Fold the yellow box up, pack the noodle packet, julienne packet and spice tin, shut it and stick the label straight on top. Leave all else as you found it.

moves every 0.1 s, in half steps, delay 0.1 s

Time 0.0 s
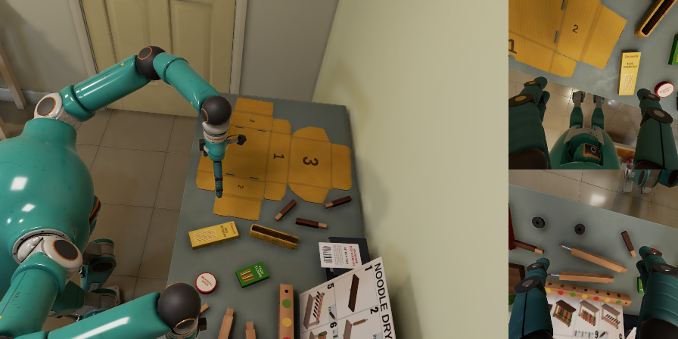C551 R482732315501600500476500597126t500425646i512574647m488574647e412687292 L490734435500600500524500403126t500575645i512426647m488426647e443689492

hold
R500496500e496490504 L500494500
R498484500e491468511 L500482500e504498502
R498468498e487450513 L498468500500500498500e504490500
R498456498500500498500e487442513 L498456500e502478498
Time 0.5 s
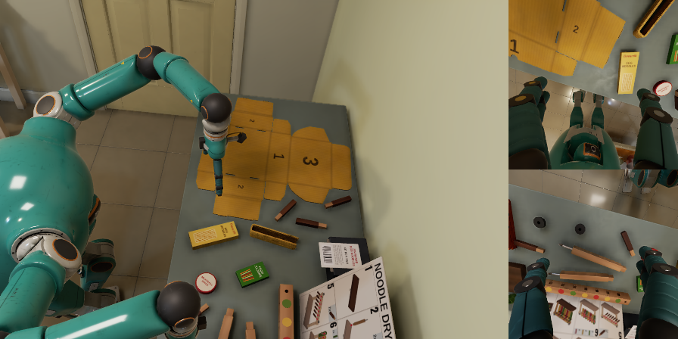C551 R482730315501600500476500597126t500425646i512574647m488574647e411684293 L490732435500600500524500403126t500575645i512426647m488426647e443688492

R498448500e489440511 L498446498e499468492
R498448500502500498500e493442509 L498446498e495462491
R500456500e494450505 L498454500502500498500e493462493
R500458500e496454500 L500460500e493466495
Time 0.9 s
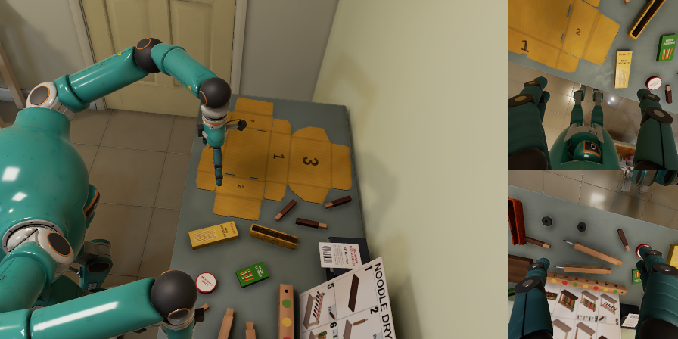C551 R481718315502600500476500597126t500425646i512574647m488574647e409671296 L489719434501600500524500403126t500575645i512426647m488426647e443681491

R498458500e498454498 L500458500e491462493
R498458498e498454496 L500458500e489458491
R498458498e498456496 L498458500e487458491
R500460500500500498500e499460494 L498460500e485460490
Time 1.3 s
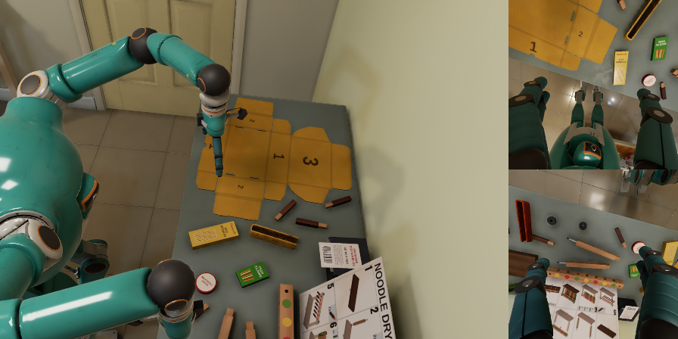C551 R481709315503600500476500597126t500425646i512574647m488574647e408661296 L489710435502600501523500403126t500575645i512426647m488426647e441673489

R500462500e499462492 L500462500e485462488
R500464498e501462492 L502464500e482462484
R500470498500502502500e504462496 L502470500e480466480
R504480500e504456504 L502484502500500502500e479474478
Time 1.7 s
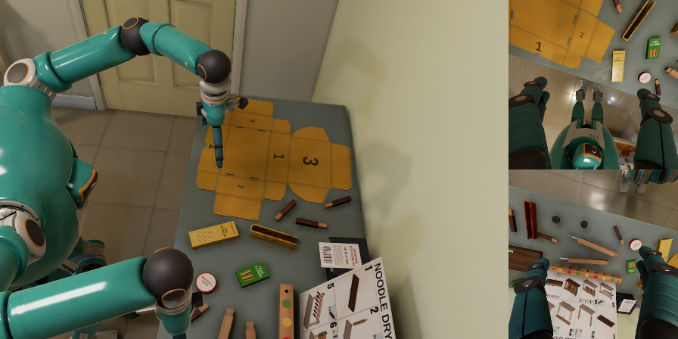C551 R481700315503600500476501597126t500425646i512574647m488574647e408652295 L489701434502600501523500403126t500575645i512426647m488426647e437664485

R506496499500500504500e506462513 L504502502498500504500e488492481
R504508502e506480513 L506510501e499506492
R504510500498500502500e505498506 L504512502
hold
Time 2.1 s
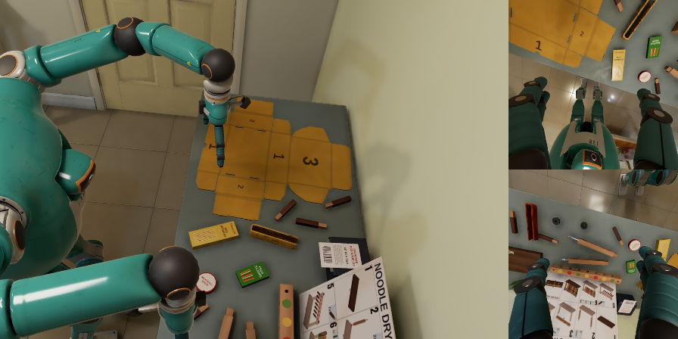C551 R482699315501600500476500597126t500425646i512574647m488574647e409644297 L489701435499600500524500403126t500575645i512426647m488426647e435661482

L498488498
hold
B500501500
B500503499
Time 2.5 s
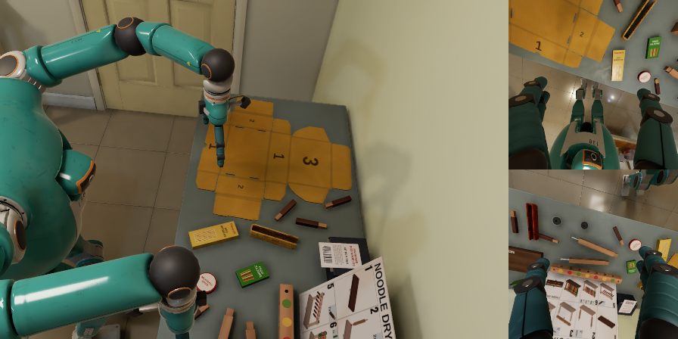C551 R482699315501600500476500597126t500425646i512574647m488574647e409644297 L490701435500600500524500403126t500575645i512426647m488426647e435661482

B501506497
R498498502 B501510496
B501514495
B502517493
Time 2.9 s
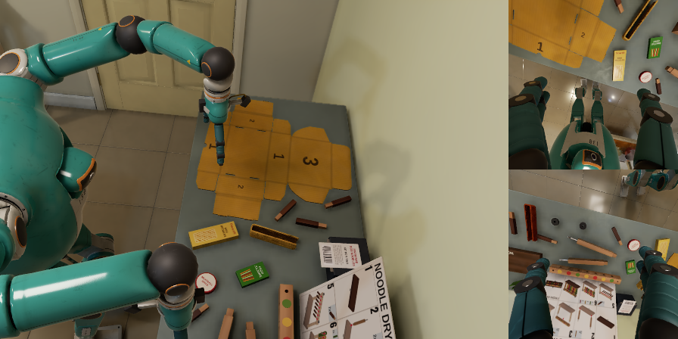C551 R481699316501600500477500597126t500425646i512574647m488574647e408644299 L490701436500600500523500403126t500575645i512426647m488426647e435661484

B503519492
B503522491
B503525490
B503528488
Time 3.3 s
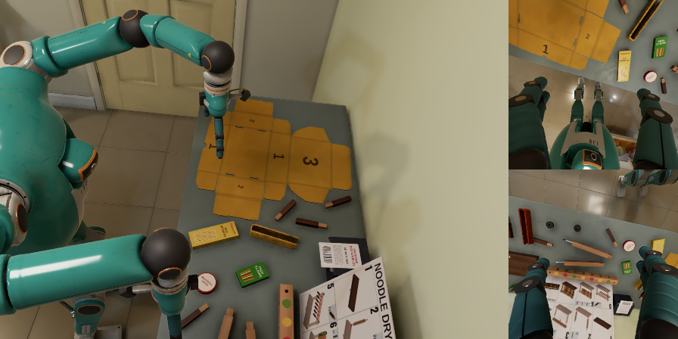C551 R477699323501600500479500598126t500425646i512574647m488574647e404644306 L489701442500600500520500402126t500575645i512426647m488426647e436661491

B503530487
B503532487
B504533487
B504535486
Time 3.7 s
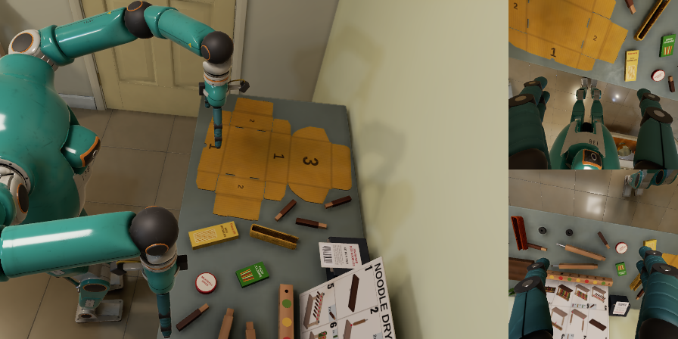C551 R472699333501600500483500599126t500425646i512574647m488574647e399644318 L488701451500600500516500401126t500575645i512426647m488426647e437661501

B504536485
B505537484
B505538484
B504538484
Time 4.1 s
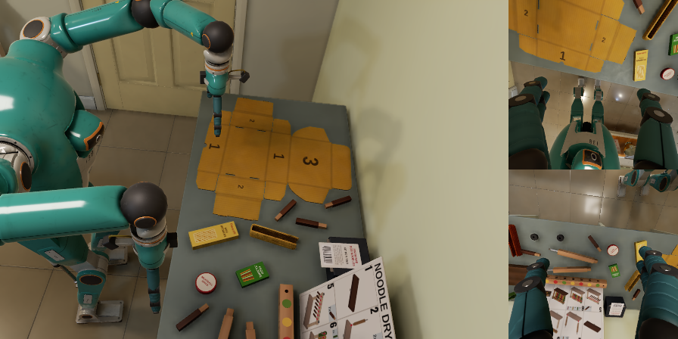C551 R466699344501600500488500599126t500425646i512574647m488574647e393644333 L488700462500600500512500401126t500575645i512426647m488426647e439661514

B504538485
B505538485
B505537485
B504536485
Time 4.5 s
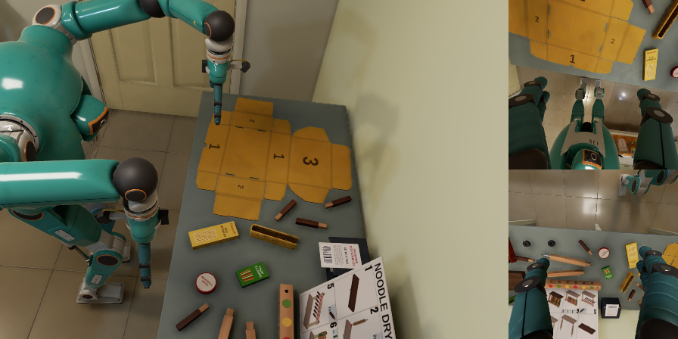C551 R461699356501600500493500600126t500425646i512574647m488574647e387644348 L488700473500600500507500400126t500575645i512426647m488426647e442661527

B504535485
B504534486
B504532487
B503530488
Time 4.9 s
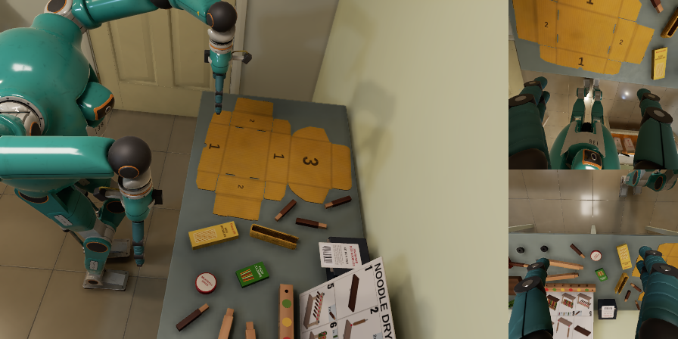C551 R456699368501600500497500600126t500425646i512574647m488574647e382644363 L489700483500600500502500400126t500575645i512426647m488426647e446661539

B503528488
B503526489
B503523490
B502520492
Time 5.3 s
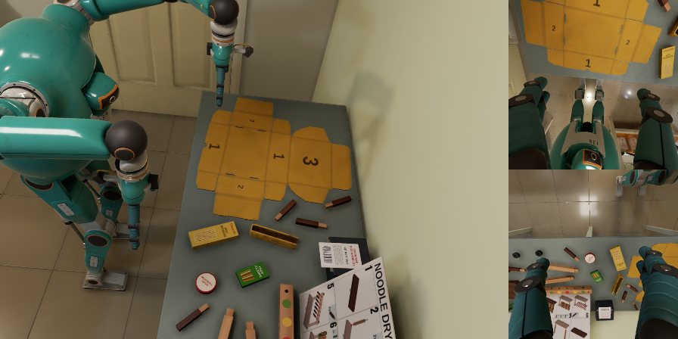C551 R454699376501600500500500600126t500425646i512574647m488574647e379644375 L490700490500600500499500400126t500575645i512426647m488426647e449661549

B502517493
B502514494
B501510496
B500507497
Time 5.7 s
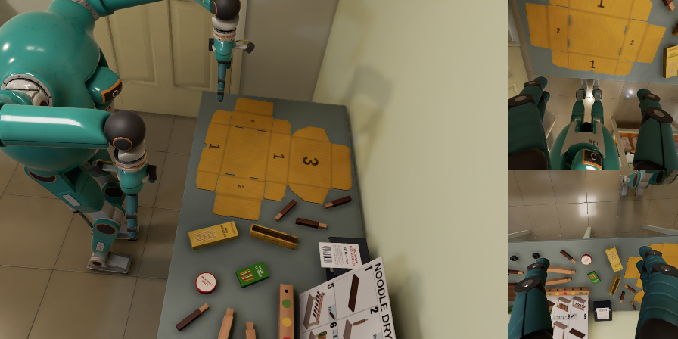C551 R452699382501600499503501600126t500425646i512574647m488574647e377644383 L491700495500600500497500400126t500575645i512426647m488426647e451661555

B500504498
hold
hold
hold
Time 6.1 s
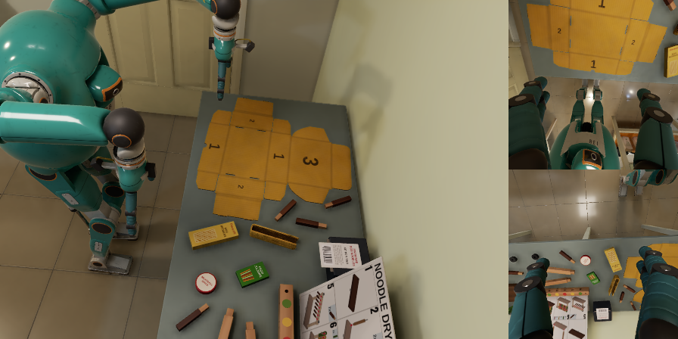C551 R451699383501600499503500600126t500425646i512574647m488574647e376644385 L491700496500600500496500400126t500575645i512426647m488426647e451661556

hold
hold
hold
hold
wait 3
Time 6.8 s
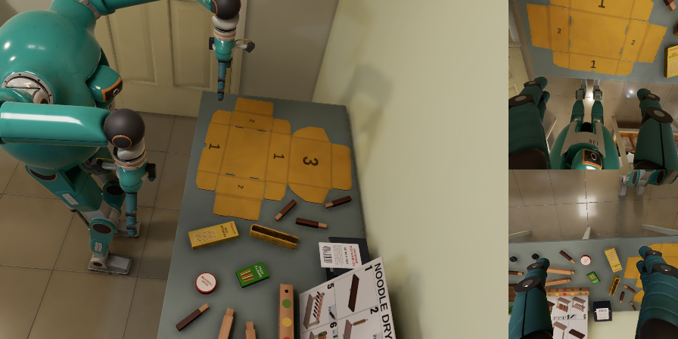C551 R451699383501600500503500600126t500425646i512574647m488574647e376644385 L491700496500600500496500400126t500575645i512426647m488426647e451661556

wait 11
Rt500507500i500493500m500493500 Lt500492500i500508500m500508500
Rt500512500i500488500m500488500 Lt500488500i500512500m500512500
Rt500511500i500489500m500489500 Lt500489500i500511500m500511500
Rt500509499i500490499m500490499 Lt500491500i500511500m500511500
Rt500507500i500489500m500489500 Lt500493500i500511500m500511500
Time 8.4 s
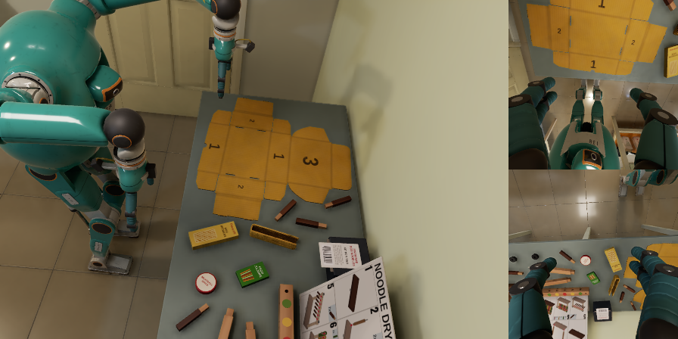C551 R451699383501600500503500600107t500437646i512562647m488562647e376644385 L491700496500600500496500400108t500563646i512438647m488438647e451661556

Rt500506500i500489500m500489500 Lt500494500i500511500m500511500
Rt500506500i500488500m500488500 Lt500494500i500511500m500511500
Rt500507500i500489497m500489497 Lt500494500i500511497m500511497
Rt500507499i500489492m500489492 Lt500493500i500511493m500511493
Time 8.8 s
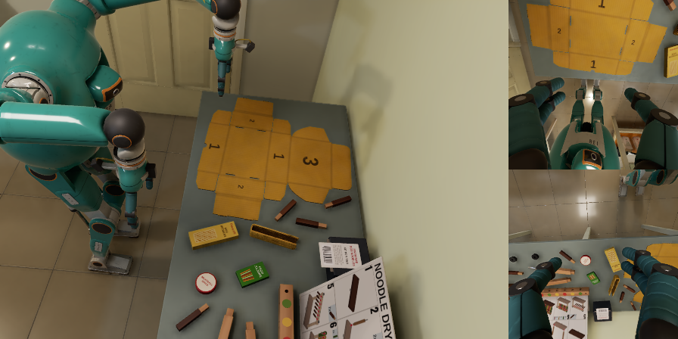C551 R451699383501600500503500600088t500444646i512550647m488550647e376644385 L491700496500600500496500400089t500556646i512450647m488450647e451661556

Rt500508500i500487486m500487486 Lt500492500i500512487m500512487
Rt500509497i500488487m500488487 Lt500491497i500512487m500512487
Rt500509494i500491492m500491492 Lt500491494i500510491m500510491
Rt500509490i500497496m500497496 Lt500491491i500503496m500503496
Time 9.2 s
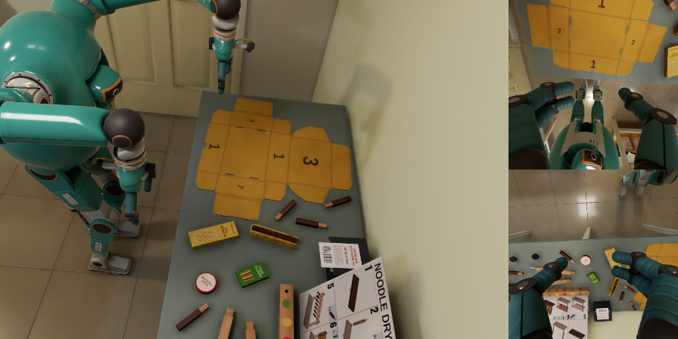C551 R451699383501600500503500600059t500455644i512531633m488531633e376644385 L491700496500600500496500400059t500545645i512468633m488468633e451661556

Rt500513487i500498499m500498499 Lt500489487i500502498m500502498
Rt500511490 Lt500489489
Rt500506500i500496499m500496499 Lt500493497i500502499m500502499
Rt500493506i500499500m500499500 Lt500499505i500506499m500506499
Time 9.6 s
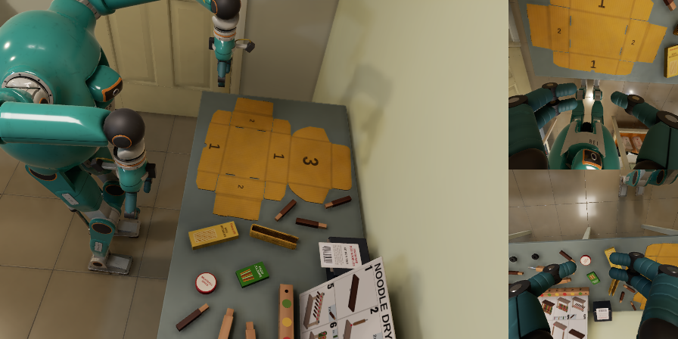C551 R451699383501600500503500600043t500469632i512529631m488529631e376644385 L491700496500600500496500400044t500533632i512471630m488471630e451661556

Rt500497500 Lt500505504i500501501m500501501
Rt500501495 Lt500500496i500499501m500499501
Rt500505494 Lt500498494
Lt500497496
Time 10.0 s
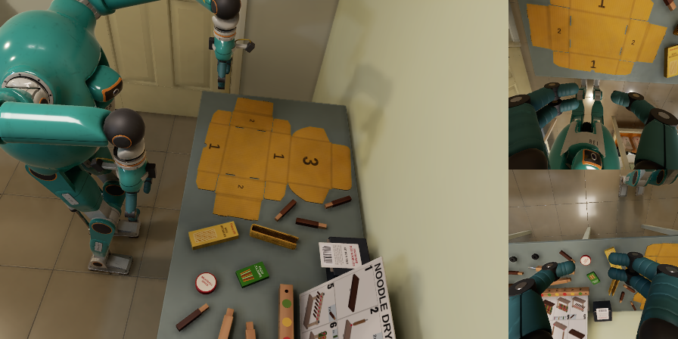C551 R451699383501600500503500600042t500468631i512527630m488527630e376644385 L491700496500600500496500400042t500532632i512473631m488473631e451661556

Rt500504498i500497499m500497499 Li500502499m500502499
Rt500501500i500501500m500501500 Lt500499500i500499500m500499500
Li500499500m500499500
Li500499500m500499500
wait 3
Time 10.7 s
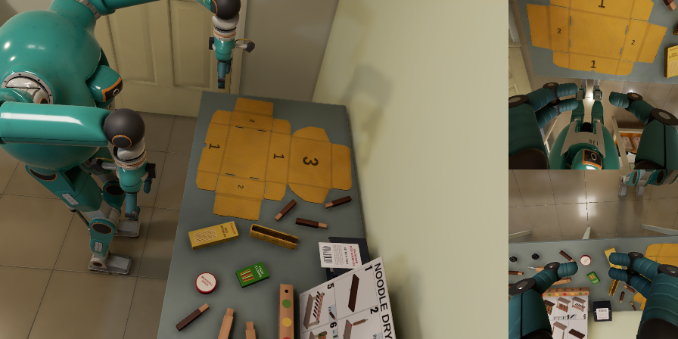C551 R451699383501600500503500600040t500471629i512528630m488528630e376644385 L491700496500600500496500400040t500530630i512472631m488472631e451661556

L498502496498500502500
L495504491492502503500
L492508483489504505500
L489510477483506510500e505508508
L487512469477506513500e505510509
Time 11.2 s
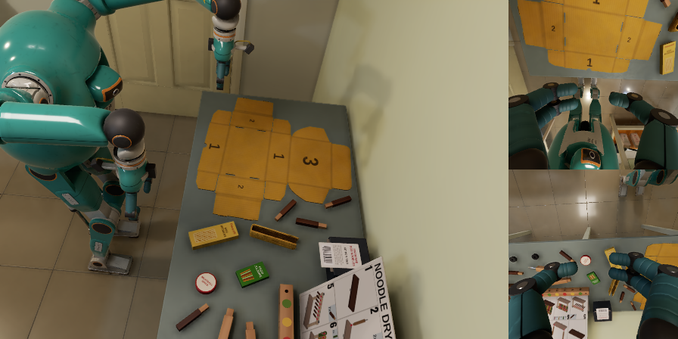C551 R451699383501600500503500600040t500471629i512528630m488528630e376644385 L490701494497600495495495400040t500530630i512472631m488472631e452662557

L482510464474506515500e506516513
L477506458468506516500e508518515
L475504453462506518500e508524519
L474496449456504521500e510526521
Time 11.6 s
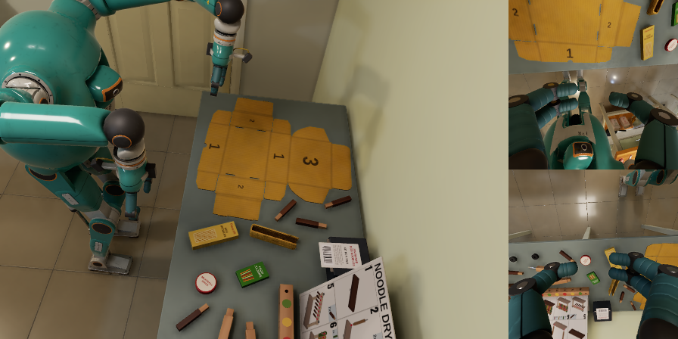C551 R451699383501600500503500600040t500471629i512528630m488528630e376644385 L486703486488597479492478403040t500530630i512472631m488472631e453666560

L474488447453502525500e511530523
L476478446449500526500e511534525
L480462448445496528500e507534527
L487450453443492531500e507538529
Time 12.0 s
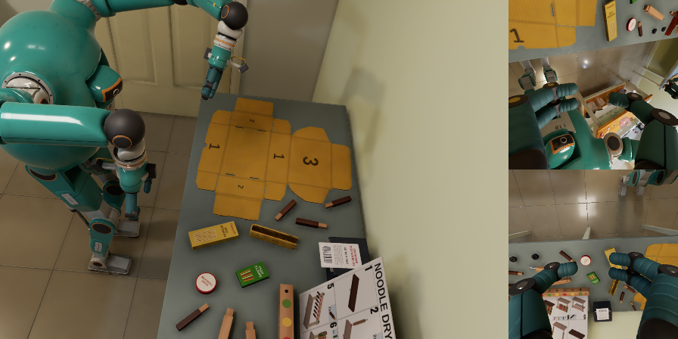C551 R451699383501600500503500600040t500471629i512528630m488528630e376644385 L480701474471581449496446416040t500530630i512472631m488472631e455672564

L498440460441486533500e508542531
L513432470440480537500e506544534
L530424483440474539500e502544536
L548426497442470543500e502548536
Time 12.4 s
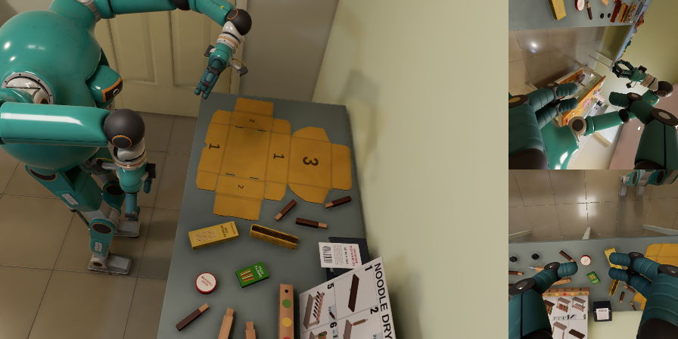C551 R451699383501600500503500600040t500471629i512528630m488528630e376644385 L479686463462537415523415453040t500530630i512472631m488472631e457680571

L566430513445464544500e500548538
L586440531449460548500e496550539
L602454547454456553500e494550539
L613480560458454559500e492552539
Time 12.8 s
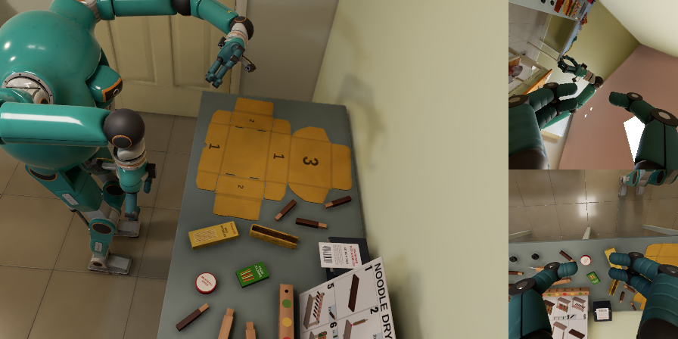C551 R451698383501600500503500600040t500471629i512528630m488528630e376644385 L494669465483488402558419500040t500530630i512472631m488472631e456690579

L619506573467454562500e488552540
L618534581473456563500e486550540
L612562588479456567500e484550540
L600592587486460572500e480550538
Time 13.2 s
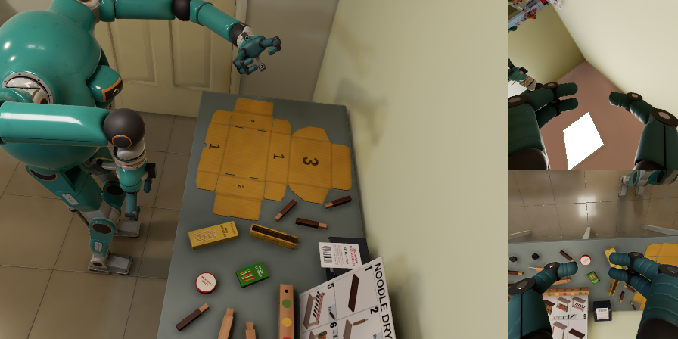C551 R451698383501600500503500600040t500471629i512528630m488528630e376644385 L520669481528466410581458541040t500530630i512472631m488472631e454700588

L580610586492466573500
L557632580496472575500
L533646575499478577500e476546537
L505646564502486574500e474544535
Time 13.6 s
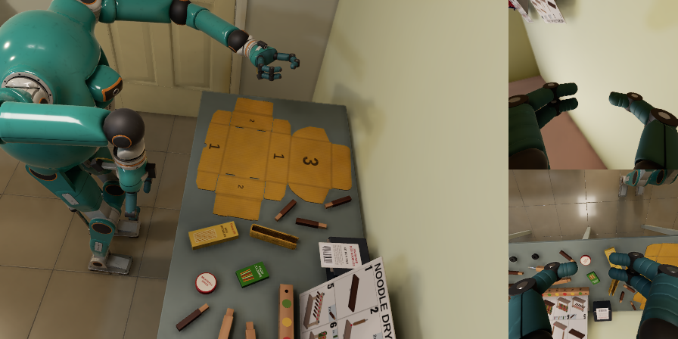C551 R451699383501600500503500600040t500471629i512528630m488528630e376644385 L540694500564488425576507564040t500530630i512472631m488472631e449710597

L478650553504494574500e472536533
L461636545508500572500e475524529
L460614541515500563500e486508520
L474584539524498552500e501488508
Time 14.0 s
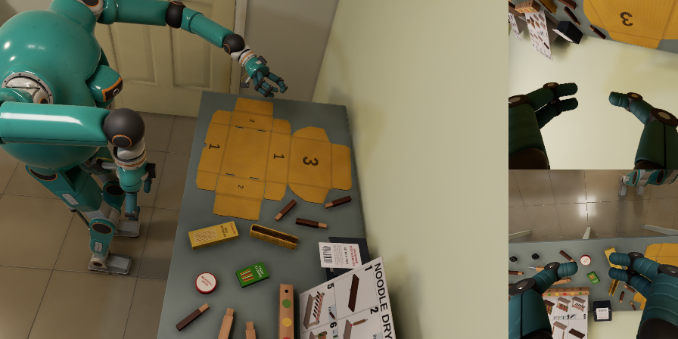C551 R451698383501600500503500600040t500471629i512528630m488528630e376644385 L537727512565528429558543569040t500530630i512472631m488472631e443718604

L489554542531496541500e510472497
L493540545532496535500e513468494
L489532547530494531500e513468494
L485528548530494531500e511472493
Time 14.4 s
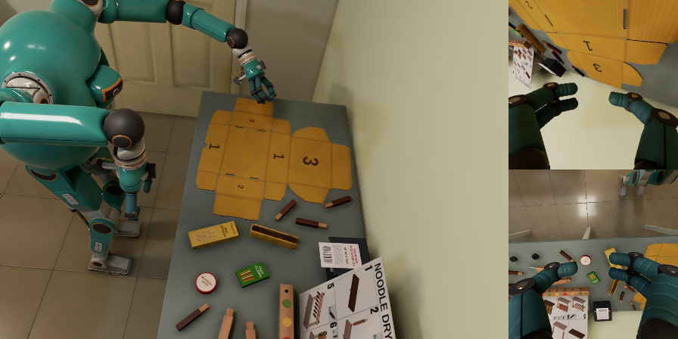C551 R451699383501600500503500600040t500471629i512528630m488528630e376644385 L532741521553558438543545578040t500530630i512472631m488472631e444714605

L485514548527494527500e511472493
L485512544523494526500
L483510542521494524500
L484502540518494520500
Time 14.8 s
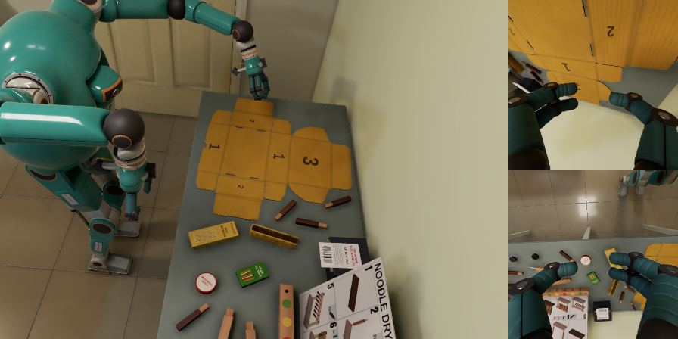C551 R451699383501600500503500600040t500471629i512528630m488528630e376644385 L529747532540579454530536588040t500530630i512472631m488472631e447709603

L484500536516494516500
L485500530514496515500
L489498523511496513500
L490498517509496511500
